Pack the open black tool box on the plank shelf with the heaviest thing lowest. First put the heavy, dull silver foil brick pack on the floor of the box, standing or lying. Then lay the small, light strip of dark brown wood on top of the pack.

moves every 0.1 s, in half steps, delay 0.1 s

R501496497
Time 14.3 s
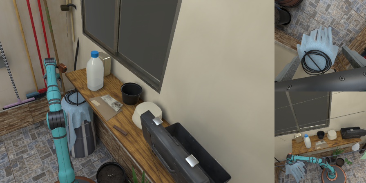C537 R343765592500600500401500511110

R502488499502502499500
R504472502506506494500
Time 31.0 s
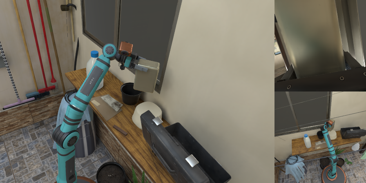C537 R533636488596519480520499598084

R582520359502540499500
R581522358499540498500
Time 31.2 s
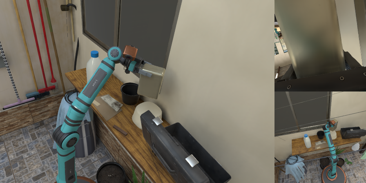C537 R539638477593520470530499595084

R579524359499542498500
R579526359499542498500
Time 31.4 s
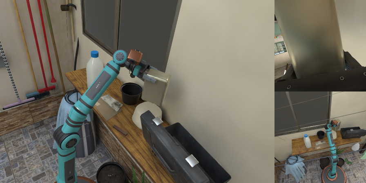C537 R546640466590519461540499592084

R579530361501540497500
R579532361501540497500
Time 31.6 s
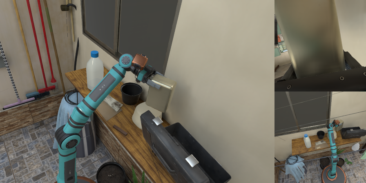C537 R552642456585519451550499587084

R577536363499540498500
R576542365499540498500
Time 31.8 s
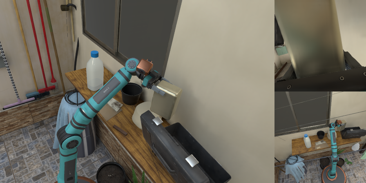C537 R558645445580519443559499581084

R575550371498540497500
R572560373498542497500
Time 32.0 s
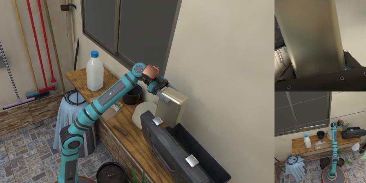C537 R565649435573519435567499574084

R564574387498540497500
R555586407499536498500
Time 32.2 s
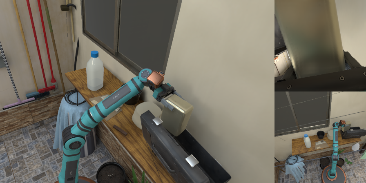C537 R570653426566518427574499567084

R539602433501530497500
R523620457503526501500
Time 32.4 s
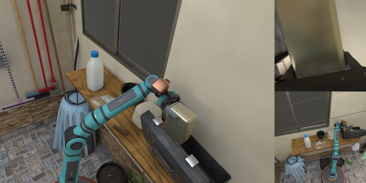C537 R575660419559517421580499559084

R511632476504520502500
R504634491504514502500
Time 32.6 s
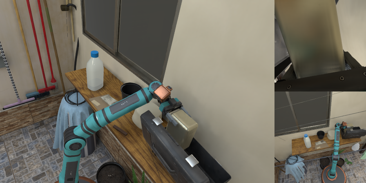C537 R577670415553518417584498554084

R498618497
R496596500501504502500
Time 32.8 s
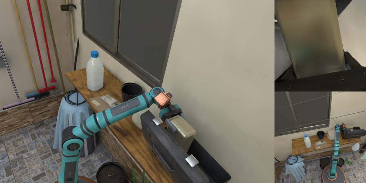C537 R577681415550519416586498551084

R496572500
R496554500
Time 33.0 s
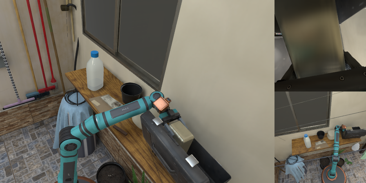C537 R577688415549519415587498550084

R497538499
R496526498
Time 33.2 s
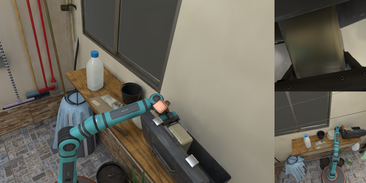C537 R577693415549520415587499550084

R496516498
hold
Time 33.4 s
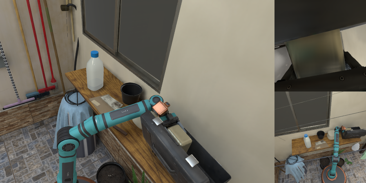C537 R577695415549519415587499550084

hold
hold
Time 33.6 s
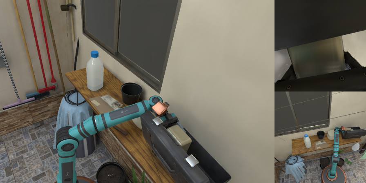C537 R577695415549518415587499550084

hold
R500506493504500502525
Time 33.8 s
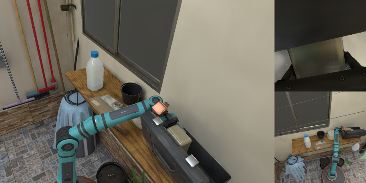C537 R577695416549518415587500550085

hold
R500504496503500501500
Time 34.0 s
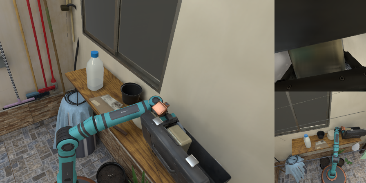C537 R577696415549518415587500550097

hold
hold
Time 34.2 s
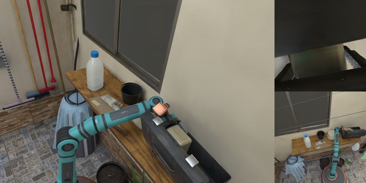C537 R577696415549519415587500550110

R497498499
hold
hold
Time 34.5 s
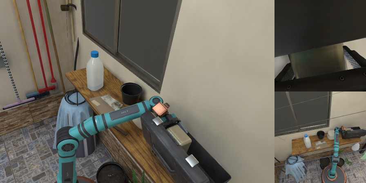C537 R577696415549519415587500550110

hold
R496498498
R493498497
R492498498
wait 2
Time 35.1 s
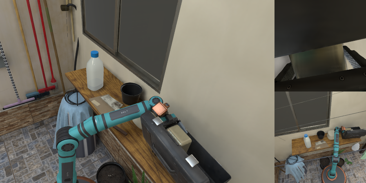C537 R577696415549519415587500550110

hold
hold
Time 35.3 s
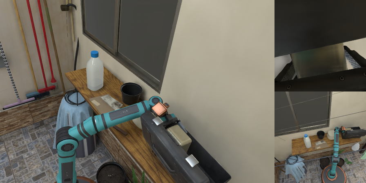C537 R577696415549519415587500550110

R491490508
R484482519
R476462529
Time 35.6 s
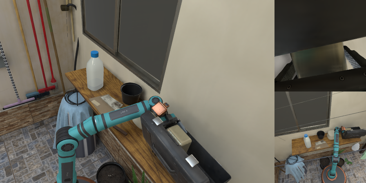C537 R576696416549519415587500550110

R471444537502498499500
R460424546503496498500
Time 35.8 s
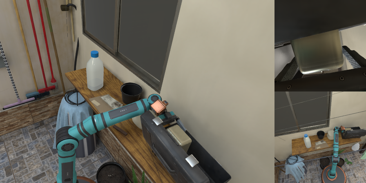C537 R575694418549519415587500550110

R445414560506492499493
R424418571508490502500
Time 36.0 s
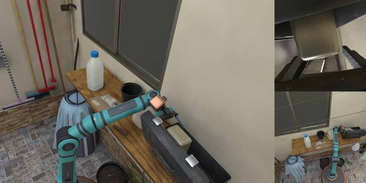C537 R572688422550520416586499551110

R405434578512486504481
R390458580514484508500
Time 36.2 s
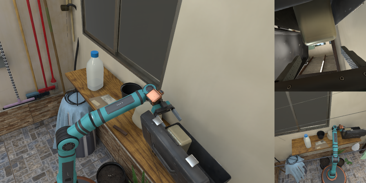C537 R567682428552522417585498553092

R377480579516482511484
R370500574518482514500
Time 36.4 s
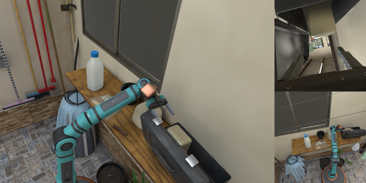C537 R558678434555526421582498557077

R365516570519482516484
R363530564521482518500
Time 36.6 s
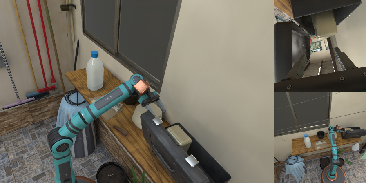C537 R548678440558531425580498560061

R363538560522482520500
R361548553520482521500
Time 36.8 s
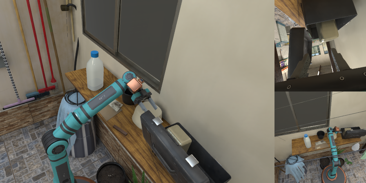C537 R538681445560538429577498564055

R359552550521482522500
R360560547521482522500
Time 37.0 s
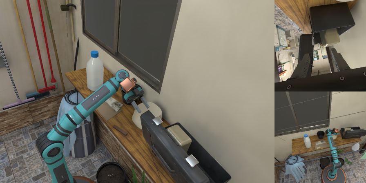C537 R528684450561544434574499568055

R361564546521482522500
R364570542519482523500
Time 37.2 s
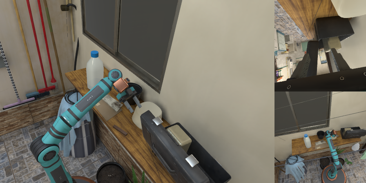C537 R517689453562551440570499571055

R366576539519482523500
R373584534519480523500
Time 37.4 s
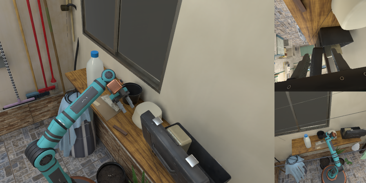C537 R507694457561557445567500574055

R383590528518482522500
R409590517515484521500
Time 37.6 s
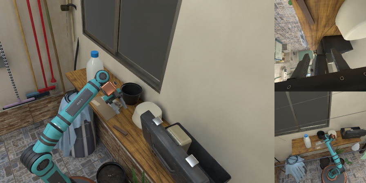C537 R497700460561563451563500578055

R437586509512488516500
R470578497507492512500
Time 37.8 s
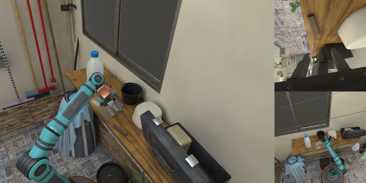C537 R490707461560567456559500580055

R494564490
R504544488503498505500
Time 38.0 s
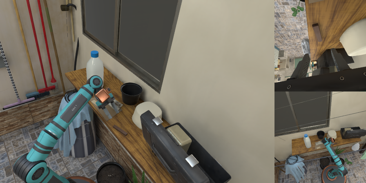C537 R488713461559570459558500582055

R506524491502500503500
hold
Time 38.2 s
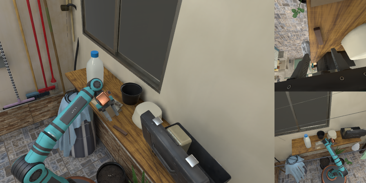C537 R488717460558571459557500582055

hold
hold
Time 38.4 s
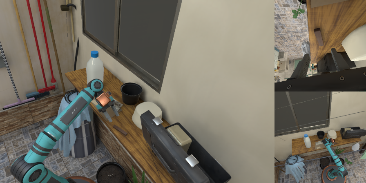C537 R488717460558571459558500582055

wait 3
R502498499
hold
hold
R509514492
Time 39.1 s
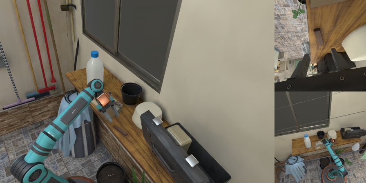C537 R489717460557571459558500582055

R518530484
R532552475500502500500
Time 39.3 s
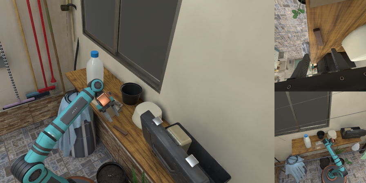C537 R489718460557571460558500582055

R539564471
R539566471
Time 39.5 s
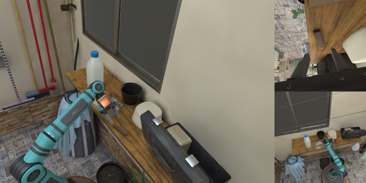C537 R491721459557571459558500582055

R534558474499502498500
R528546480
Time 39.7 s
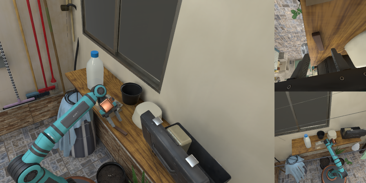C537 R494726456557571459558500581055

R523536483
R516526488502502499500
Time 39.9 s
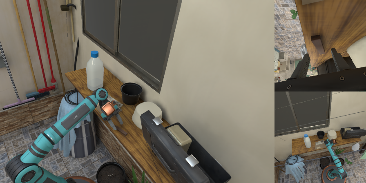C537 R497731455557571458559500581055

R513520490
hold
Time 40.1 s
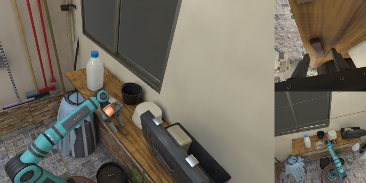C537 R498733454557571458559500581055

R504504495500500500500
hold
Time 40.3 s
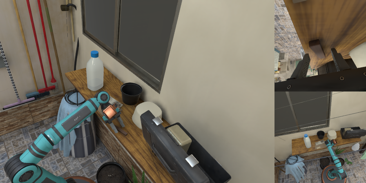C537 R499734453557571458559500581055

R501500497500500500460
R499500498500500500460
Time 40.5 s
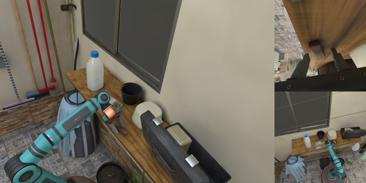C537 R499735453557571458559500581055

R499500498500500500460
R499498498500500500474
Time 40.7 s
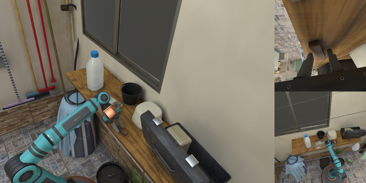C537 R499735453557571458559500581025

hold
hold
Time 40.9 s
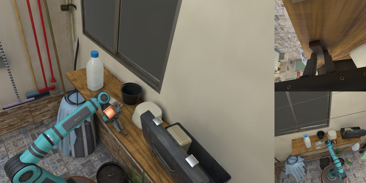C537 R499735453557571458559500581018

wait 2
R501490497
R501480497
R501464497
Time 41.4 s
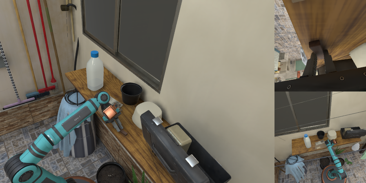C537 R499734453557571458559500581018

R505452497
R516438495
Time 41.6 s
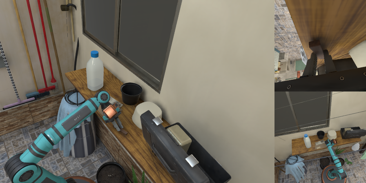C537 R499732453557571458559500581018

R527430495499502498500
R534432493497504499500
